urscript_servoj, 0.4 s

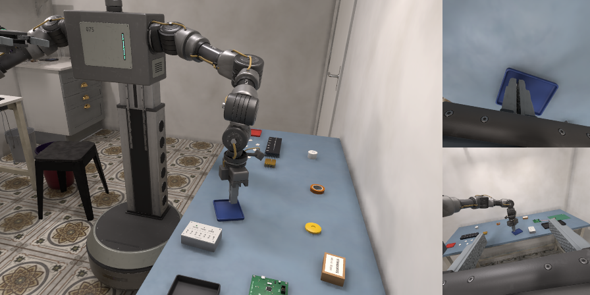R joints 50 37 -18 134 -57 6 -93, 435 -71 439, 16 98 -7, 98 -15 11, 110. L joints 65 64 -77 66 -77 -6 29, 473 605 27, 0 0 -100, 87 49 0, 3. Torso joints 761. Camera 1260 738 549, -89 -20 -40, -24 97 4
servoj([0.8767, 0.6462, -0.3086, 2.3390, -0.9889, 0.1130, -1.6242]) # right
rq_move(0) # right
servoj([1.1284, 1.1141, -1.3419, 1.1481, -1.3388, -0.1063, 0.5085]) # left
rq_move(249) # left
set_torso([0.761])

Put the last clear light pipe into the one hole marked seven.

servoj([1.0864, 1.1025, -1.2780, 1.1390, -1.3534, -0.1336, 0.9374]) # left
rq_move(243) # left
